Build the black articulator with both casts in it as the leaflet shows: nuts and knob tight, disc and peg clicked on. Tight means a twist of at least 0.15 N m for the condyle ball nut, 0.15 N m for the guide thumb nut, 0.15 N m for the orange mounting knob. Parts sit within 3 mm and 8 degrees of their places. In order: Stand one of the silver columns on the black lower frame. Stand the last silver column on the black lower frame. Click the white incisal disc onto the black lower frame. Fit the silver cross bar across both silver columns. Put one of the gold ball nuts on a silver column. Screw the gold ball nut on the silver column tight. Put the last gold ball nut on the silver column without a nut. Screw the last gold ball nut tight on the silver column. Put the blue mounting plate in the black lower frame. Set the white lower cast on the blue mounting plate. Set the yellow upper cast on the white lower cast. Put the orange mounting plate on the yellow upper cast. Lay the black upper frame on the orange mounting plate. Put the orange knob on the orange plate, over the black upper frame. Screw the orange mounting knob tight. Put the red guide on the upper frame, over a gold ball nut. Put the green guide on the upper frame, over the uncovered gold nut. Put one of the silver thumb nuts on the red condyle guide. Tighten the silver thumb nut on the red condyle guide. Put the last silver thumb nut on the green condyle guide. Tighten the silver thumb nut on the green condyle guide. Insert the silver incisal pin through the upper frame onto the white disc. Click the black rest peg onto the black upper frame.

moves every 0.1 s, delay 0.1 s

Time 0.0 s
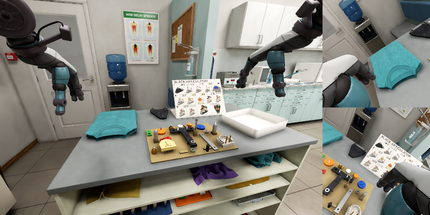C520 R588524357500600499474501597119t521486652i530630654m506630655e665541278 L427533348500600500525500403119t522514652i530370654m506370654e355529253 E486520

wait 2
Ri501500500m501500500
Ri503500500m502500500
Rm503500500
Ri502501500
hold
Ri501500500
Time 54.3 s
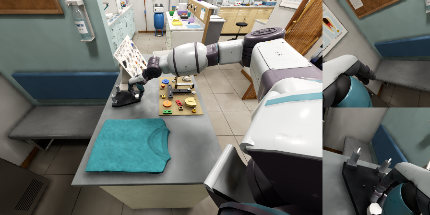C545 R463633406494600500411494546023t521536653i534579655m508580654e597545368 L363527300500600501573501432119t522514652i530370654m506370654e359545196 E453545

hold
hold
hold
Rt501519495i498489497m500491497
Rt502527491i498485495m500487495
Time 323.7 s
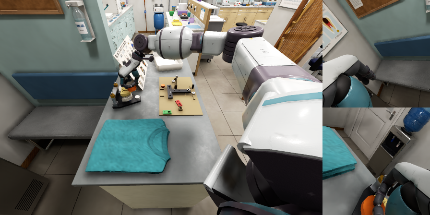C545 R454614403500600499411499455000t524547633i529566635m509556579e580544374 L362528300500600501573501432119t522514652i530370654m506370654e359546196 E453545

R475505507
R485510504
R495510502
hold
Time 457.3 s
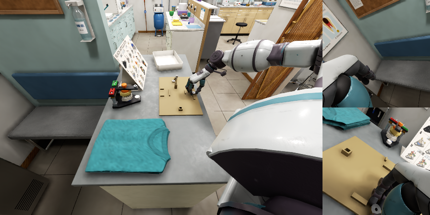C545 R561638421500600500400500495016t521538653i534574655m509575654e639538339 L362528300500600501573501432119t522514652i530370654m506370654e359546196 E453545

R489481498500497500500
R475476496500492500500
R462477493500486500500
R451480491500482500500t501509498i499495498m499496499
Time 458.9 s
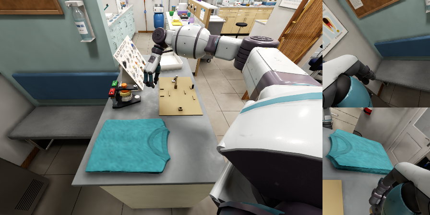C545 R488611407500600500444500417016t522539653i534574655m509575654e594551369 L362528300500600501573501432119t522514652i530370654m506370654e359546196 E453545

R444484490500480500500
R444484489500480500500
R444484489500480499500
R444484489501480499500e432494506
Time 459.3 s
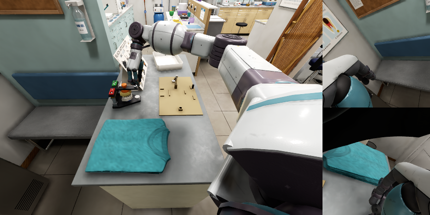C545 R465604403499600500468499405016t522539653i534574655m509575654e569551376 L362528300500600501573501432119t522514652i530370654m506370654e359546196 E453545

R443485490501480500500e430491503
R444488490501481500500e429492499
R447493490500482499500e431495494
R455502491501485499500
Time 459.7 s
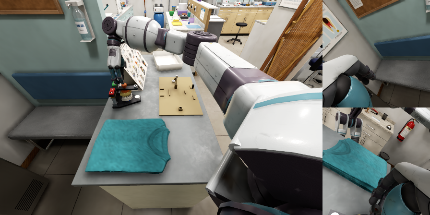C545 R443599398500600500496500400016t522539653i534574655m509575654e541549377 L362528300500600501573500432119t522514652i530370654m506370654e359546197 E453545

R465511493501489500500
R480518496
R491517499t501509498m500496499
R499512501501500500500t501510497
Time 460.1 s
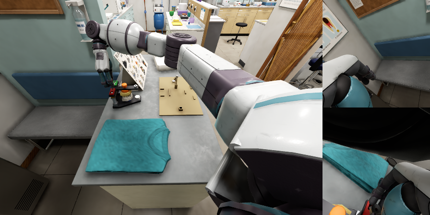C545 R431603396500600500509500400016t522538653i534574655m509575654e522550374 L362528300500600501573500432119t522514652i530370654m506370654e360546197 E453545

Rt501507499i499496499m500497499
Rt501507498
hold
hold
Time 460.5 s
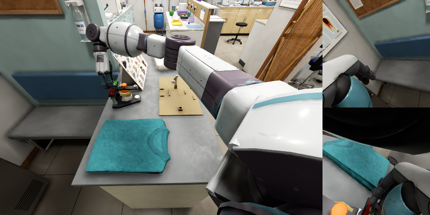C545 R430605396500600501509501400016t522538653i533575655m509575655e521551374 L362528300500600501573501432119t522514652i530370654m506370654e359546197 E453545

hold
hold
R500502500
R499505500
R499506501
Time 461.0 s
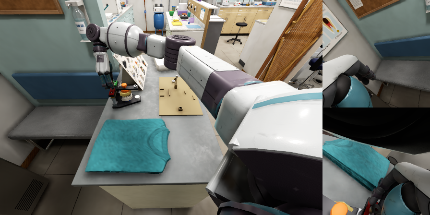C545 R430606396500600501509501400016t522538653i533575655m509575655e521551374 L362528300500600501573501432119t522514652i530370654m506370654e359546196 E453545

R499505501
R500503501
R500502500
R501502500
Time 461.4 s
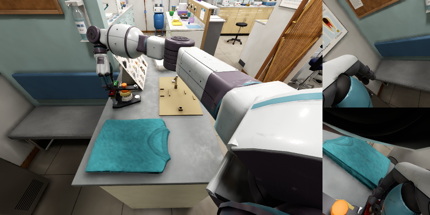C545 R430607396500600500509500400016t522538653i533575655m509575655e521552374 L362528300500600501573501432119t522514652i530370654m506370654e359546196 E453545

R500504500
R500505500
R500505500
R500503500
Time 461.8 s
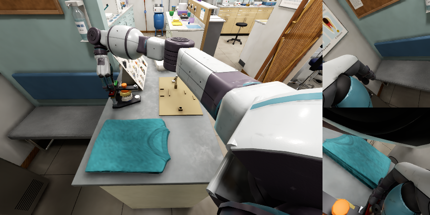C545 R430609396500600500509500400017t522538653i533575655m509575655e521553374 L362528300500600501573501432119t522514652i530370654m506370654e359546196 E453545

hold
Rt501508498i500495498m500496498
Rt501509498
Rt501511497i499495498
Rm499496498
R500501500500507500500t502516496i498492498m499493498e507498502
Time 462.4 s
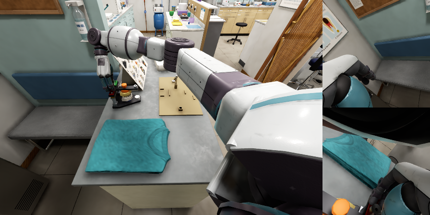C545 R430609396500600501509501400016t522538653i534574654m509575654e521553374 L362528300500600501573501432119t522514652i530370654m506370654e359546197 E453545

R500501500500517500500t502517495m499492497
R500501500500532500500t502518495i499491497
R500501500500545501500e551505508
R501501501500553502500
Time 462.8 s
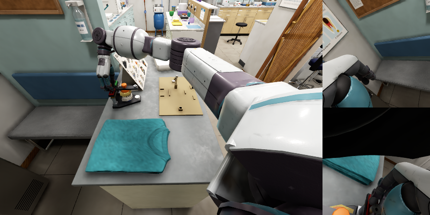C545 R430609396501600501478501402015t522539653i534573655m508574654e527554375 L362528300500600501573501432119t522514652i530370654m506370654e359546197 E453545

R501500501500556502500e568499505
R501500500499554502500
R500500500499550503500e554487501
R500501500500545503500
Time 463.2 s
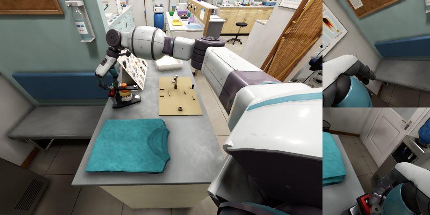C545 R430610396502600500418502443015t521539653i534573654m508575654e550553377 L362528300500600501573501432119t522514652i530370654m506370654e359546197 E453545

R500500499500541502500
R501500499500537502500
R500501500500536502500e521487498
R500501500501535502500
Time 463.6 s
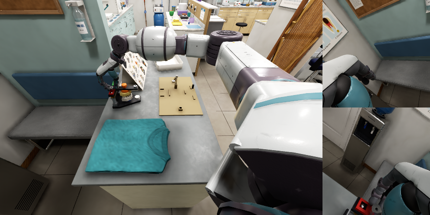C545 R430610396501600500400501496015t521539653i534573654m508575654e565548377 L362528300500600501573501432119t522514652i530370654m506370654e359546197 E453545

R500500500501534501500e508485499
R500501499500534501500
R500501500500535501500
R500501500500538500500e489497502
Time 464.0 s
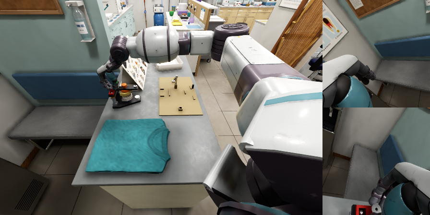C545 R430610396500600499410500543014t521539653i534573654m508575654e568543376 L362528300500600501573501432119t522514652i530370654m506370654e359546197 E453545

R500501500501540500500
R499501500501544500500
R499501500501549500500e462499503
R499501500500553499500
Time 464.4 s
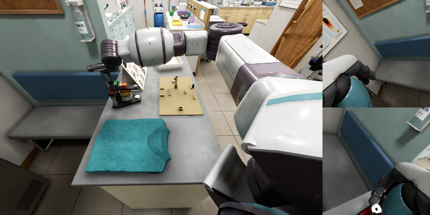C545 R430609396499600499448500585014t521539653i534573654m508575654e563542377 L363527300500600501573501432119t522514652i530370654m506370654e359546197 E453545

R499501500500555499500e444500500
R499502500501549499500
R500501499501538498500
R501502499500523498500
